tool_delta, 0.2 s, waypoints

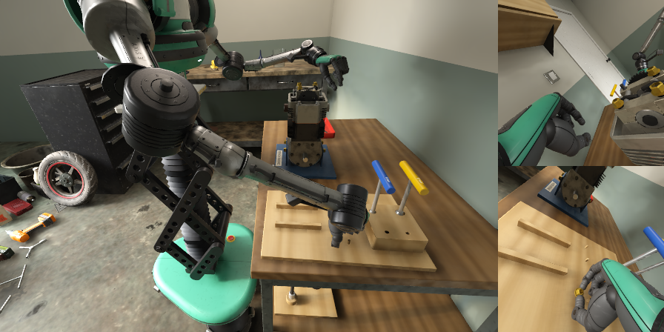R 191 460 407, 3 100 3, 46 -4 89, 3, tips 17 33 106, 18 59 109, 6 43 71, -10 41 62, -21 40 56. L 303 198 868, 26 81 -53, -31 59 75, 7, tips 15 -32 124, 15 -62 125, 6 -44 74, -10 -40 66, -22 -39 60. Base. Camera 1242, -3 51 86, 100 6 0

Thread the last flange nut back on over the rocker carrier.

R500500488500500500498t500501499i500498499m500500501r500500501l500500501 L500500500500500500501t500500500i500500500m500500499r500500500l500500500
